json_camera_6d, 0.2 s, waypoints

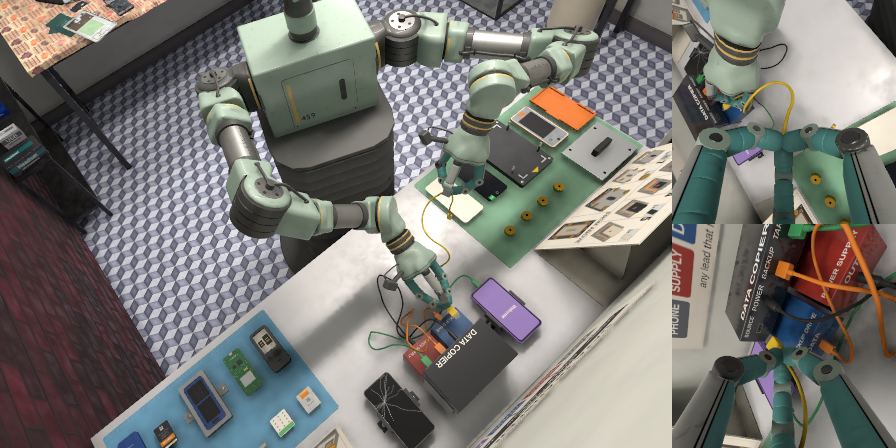R 235 170 1001, 59 80 11, -12 -4 99, 0, tips 0 -8 146, 5 1 148, -7 2 148. L 243 -68 982, -18 79 59, -49 -59 64, 0, tips 0 6 133, 7 -5 134, -7 -5 133. Base. Camera 1873, -12 -47 -87
{"right": {"position": [0.235, 0.170, 1.001], "rotation": [-0.798, 0.599, -0.069, -0.118, -0.043, 0.992], "gripper": 0.000, "thumb": [0.000, -0.008, 0.146], "index": [0.005, 0.001, 0.148], "middle": [-0.007, 0.002, 0.148]}, "left": {"position": [0.243, -0.068, 0.982], "rotation": [-0.855, 0.169, -0.491, -0.486, -0.593, 0.642], "gripper": 0.000, "thumb": [0.000, 0.006, 0.133], "index": [0.007, -0.005, 0.134], "middle": [-0.007, -0.005, 0.133]}, "base": [0.000, 0.000, 0.000]}

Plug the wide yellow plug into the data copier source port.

{"right": {"position": [0.245, 0.180, 0.997], "rotation": [-0.777, 0.577, -0.251, -0.263, 0.066, 0.963], "gripper": 0.000, "thumb": [0.000, -0.002, 0.143], "index": [-0.007, -0.004, 0.141], "middle": [0.004, -0.002, 0.142]}, "left": {"position": [0.243, -0.067, 0.983], "rotation": [-0.855, 0.170, -0.491, -0.486, -0.594, 0.641], "gripper": 0.001, "thumb": [0.000, -0.006, 0.124], "index": [-0.009, 0.005, 0.119], "middle": [0.009, 0.005, 0.119]}, "base": [0.000, 0.000, 0.000]}
